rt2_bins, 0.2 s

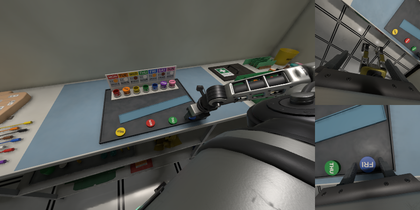R 276 -404 21, 33 -9 -94, -28 -96 0, 62. L 305 154 373, 0 0 -100, 0 -100 0, 110. Base. Head -37 46. Camera 105 -48 461, 56 -42 -72, -60 -80 0

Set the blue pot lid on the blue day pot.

0 128 128 128 128 128 128 162 128 128 128 128 128 128 0 128 128 128 128 128
